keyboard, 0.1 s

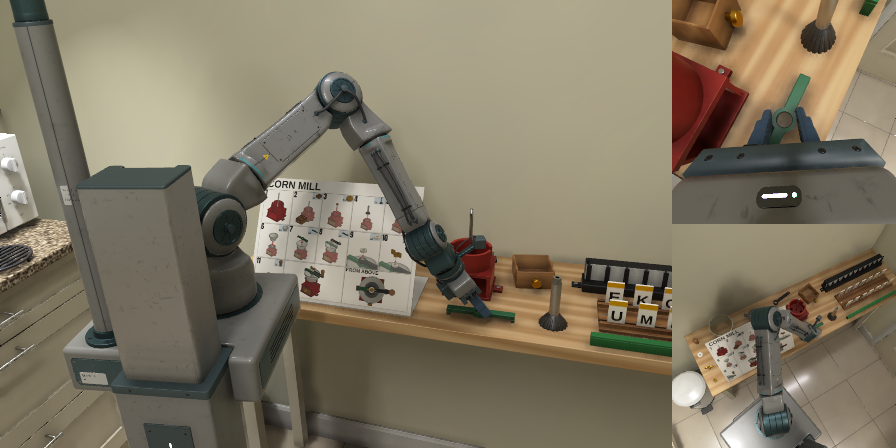R 282 701 1118, 57 82 10, 17 0 -99, 34. Base. Camera 727, -3 39 92, 100 6 0

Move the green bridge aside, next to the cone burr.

> d2 r5 s2 x10
